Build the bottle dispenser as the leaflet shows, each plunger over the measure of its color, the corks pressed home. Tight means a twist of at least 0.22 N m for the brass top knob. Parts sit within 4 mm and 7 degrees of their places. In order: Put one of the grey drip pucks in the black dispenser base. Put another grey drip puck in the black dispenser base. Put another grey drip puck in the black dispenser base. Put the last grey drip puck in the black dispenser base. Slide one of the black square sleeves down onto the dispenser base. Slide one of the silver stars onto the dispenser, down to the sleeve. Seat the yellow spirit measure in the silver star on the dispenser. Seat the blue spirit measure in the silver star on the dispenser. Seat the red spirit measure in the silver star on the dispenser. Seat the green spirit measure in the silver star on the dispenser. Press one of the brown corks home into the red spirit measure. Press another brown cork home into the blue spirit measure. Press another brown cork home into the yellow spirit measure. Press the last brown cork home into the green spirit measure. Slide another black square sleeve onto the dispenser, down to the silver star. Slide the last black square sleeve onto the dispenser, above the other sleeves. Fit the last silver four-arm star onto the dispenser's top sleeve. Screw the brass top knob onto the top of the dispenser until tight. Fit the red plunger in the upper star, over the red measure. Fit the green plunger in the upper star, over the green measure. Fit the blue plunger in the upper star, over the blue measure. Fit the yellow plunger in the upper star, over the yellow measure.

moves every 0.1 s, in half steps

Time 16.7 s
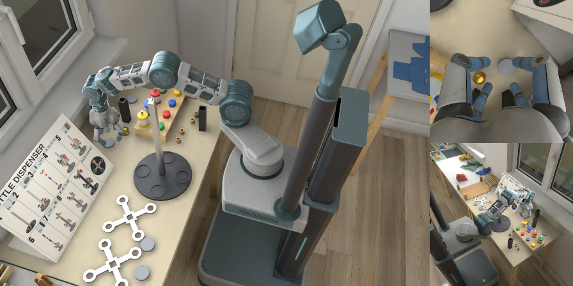C552 R393810499501600500409501541067t500457658i543500658m500543658r457500658e459715491

R477532494
R488516498
Re502510501
hold
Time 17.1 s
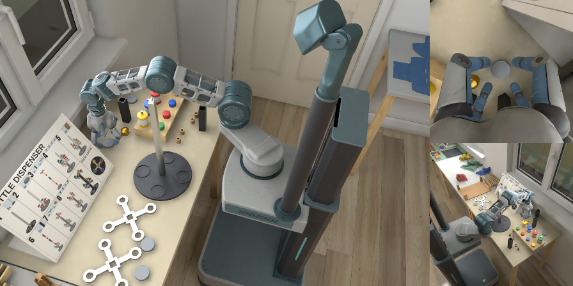C552 R391813499500600500409500542067t500457658i543500658m500543658r457500658e456719490

hold
hold
R500510500
R502518501499500502500
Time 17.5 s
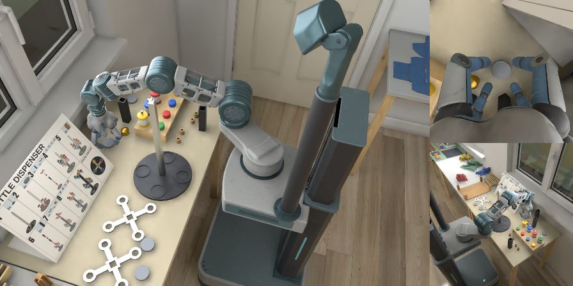C552 R391814499500600500409500542067t500457658i543500658m500543658r457500658e456720490

R500522500
R500520500
R500514500
hold
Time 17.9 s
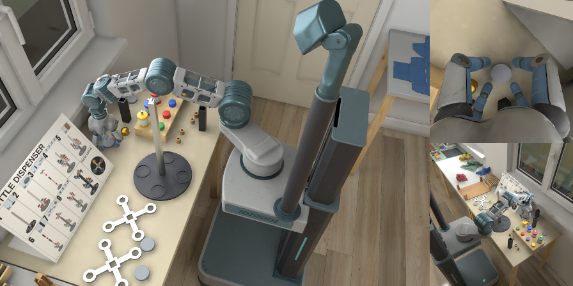C552 R391818499499600500409500542067t500457658i543500658m500543658r457500658e456722491

hold
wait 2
R500504500
R500508500
R500508500
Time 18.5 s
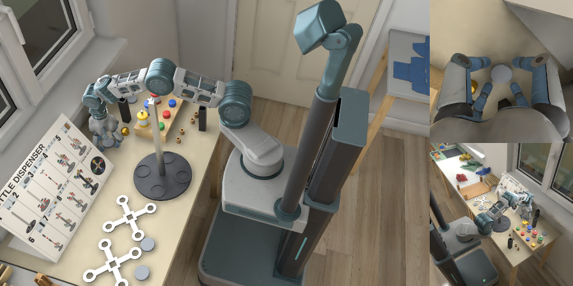C552 R391819499499600500409499542067t500457658i543500658m500543658r457500658e455722491

R500508500
R500508500
R500508500
R500500500
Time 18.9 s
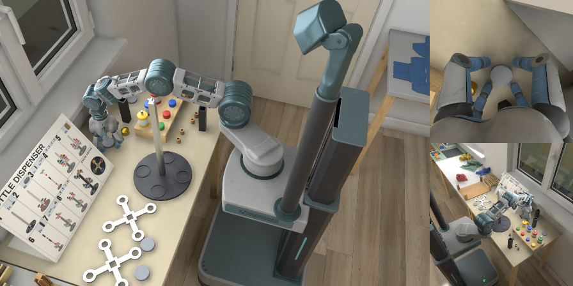C552 R391820499499600500409500542067t500457658i543500658m500543658r457500658e455723491

hold
hold
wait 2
Rt500501500
Rt500508500i493500500m500493500r507500500
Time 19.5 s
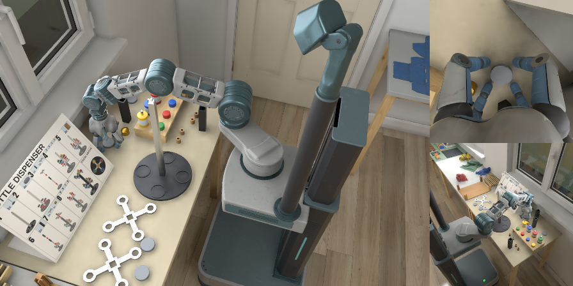C552 R391820499499600500409500542066t500458658i543500658m500543658r457500658e455723491

R499498502t500513500i488500500m500488500r512500500
Rt500509500i491500500m500491500r509500500
Rt500508497i488500496m500488496r512500496
Rt500517493i474500489m500474489r526500489
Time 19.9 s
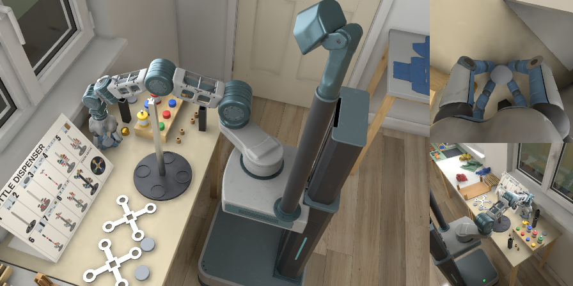C552 R391820499499600500409499542044t500469657i531500656m500532657r469500656e455723491

Rt500505498i494500498m500494498r506500498
Rt500511496i484500494m500483494r516500494
Rt500520492i471500486m500470486r529500486
Rt500525488i464500480m500464480r536500480
Rt500524489i466500481m500465481r534500481
Rt500522490i468500483m500467482r532500483
Rt500520491i470500485m500469484r530500485
R507492495t500519491i471500485m500470485r529500485
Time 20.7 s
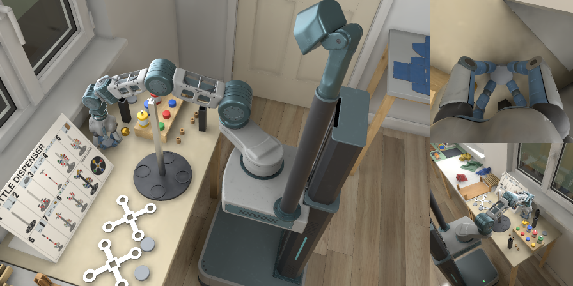C552 R391820499499600500409499542040t500471656i530500656m500530656r470500656e455723491

R515480489t500519492i472500486m500471486r528500486
R532466477498504499500t500518492m500472486r527500487
R551458467497510500500i473500487
R568462455494518501500
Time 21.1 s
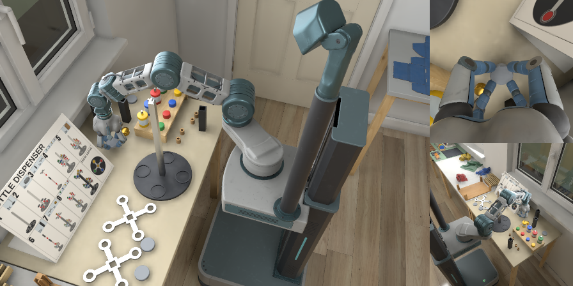C552 R399813493499600499411499547041t500471656i530500656m500530656r470500656e461714490

R580476450493524499500
R581490443491530498500
R578498434491534498500
R573500431490534497500e546468486
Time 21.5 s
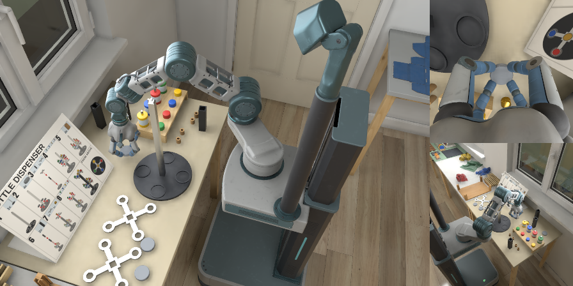C552 R415811480498600494424502565041t500471656i530500656m500530656r470500656e473702487

R571502429490532497500e544474484
R565504434493528496500
R554504441493522496500
R540504455494516498500
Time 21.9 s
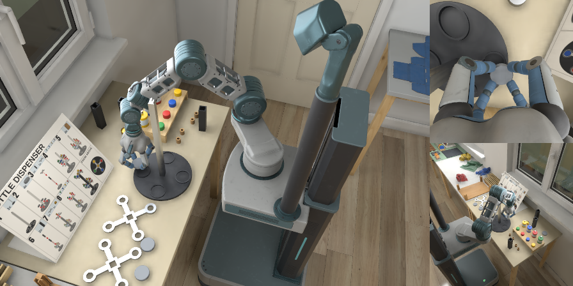C552 R428811467498599489438507578041t500471656i530500656m500530656r470500656e480697483

R529504472496510499500
R517504483
R506502492498502499500
hold
